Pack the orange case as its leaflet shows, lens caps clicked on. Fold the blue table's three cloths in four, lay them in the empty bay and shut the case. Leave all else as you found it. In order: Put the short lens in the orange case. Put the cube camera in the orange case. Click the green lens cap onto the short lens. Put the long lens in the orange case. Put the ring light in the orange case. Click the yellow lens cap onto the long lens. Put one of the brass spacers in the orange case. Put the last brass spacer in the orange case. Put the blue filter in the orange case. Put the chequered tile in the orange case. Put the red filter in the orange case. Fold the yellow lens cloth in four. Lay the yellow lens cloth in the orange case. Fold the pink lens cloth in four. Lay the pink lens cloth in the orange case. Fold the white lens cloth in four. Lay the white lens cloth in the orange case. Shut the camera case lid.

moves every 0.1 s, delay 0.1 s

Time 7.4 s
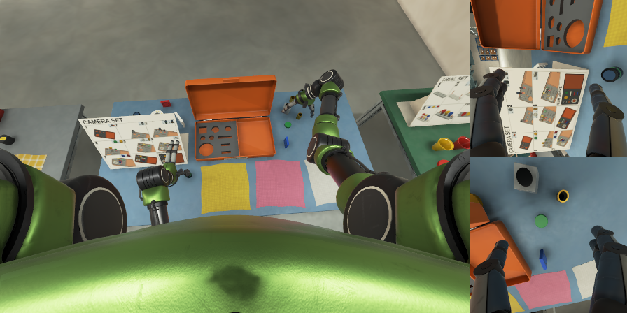C569 R585700391502600501598498480126t500425646i512574647m488574647e575633305 L437687321502558581500581442126t500575645i512426647m488426647e458641202 E500569

hold
hold
hold
hold
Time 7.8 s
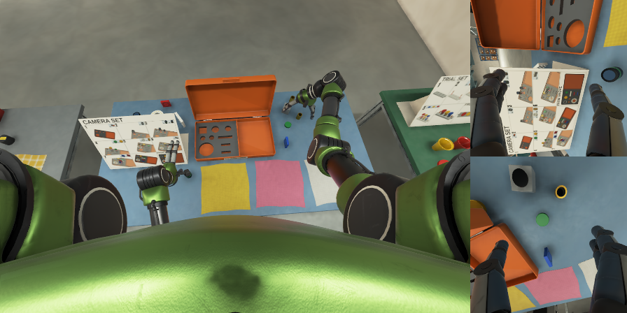C569 R585700390500600500597500474126t500425646i512574647m488574647e575633304 L437687321502558581500581442126t500575645i512426647m488426647e458641202 E500569

hold
hold
R499498498
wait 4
L501502499498497498500t500497501i500502501m500502501
L501505498495495495500t500493503i500506502m500506502
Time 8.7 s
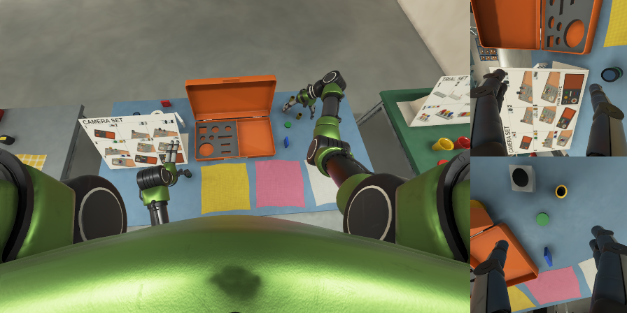C569 R585700390500600500597500474126t500425646i512574647m488574647e575634304 L437687321502558581500581442126t500575645i512426647m488426647e458641202 E500569

L502509498492492492500t500497501i500502501m500502501
L503512497489489489500t500490503i500508502m500508502
L504513496487487488500t500499498i500502499m500502499
L505514495485486488500
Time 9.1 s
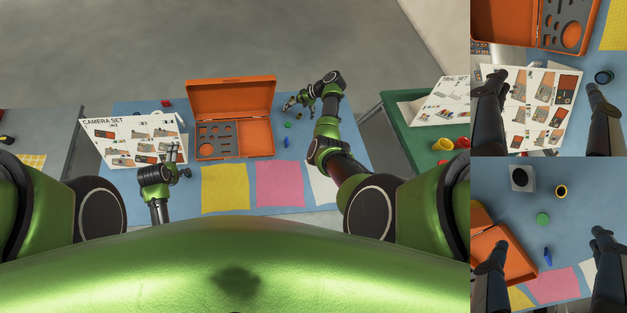C569 R585700390500600500597500474126t500425646i512574647m488574647e575634304 L438689321500564577510577437122t500569648i512430648m488430648e456643205 E500569

L505513494484486488500t500502497i500500498m500500498
L506512493483487488500t500498499i500502499m500502499
L506511492482487489500t500496500i500503500m500503500
L506509491482488490500t500495502i500503501m500503501
